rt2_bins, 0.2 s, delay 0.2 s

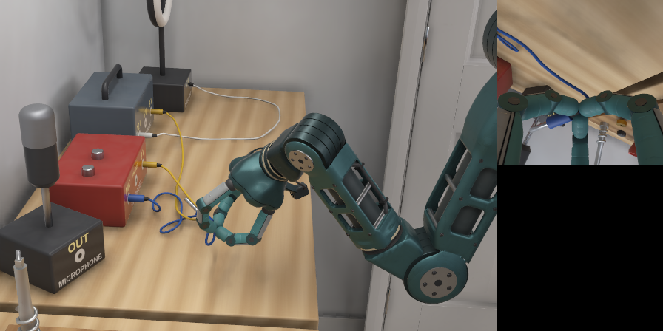R 489 -14 86, 58 7 -81, -14 99 -1, 4, tips 0 -11 137, 7 4 137, -10 6 138. Base. Camera 331 883 649, 11 -89 -44, -99 -13 3

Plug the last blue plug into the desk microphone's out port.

0 144 136 118 123 155 128 255 128 129 127 126 127 126 130 127 127 128 128 128
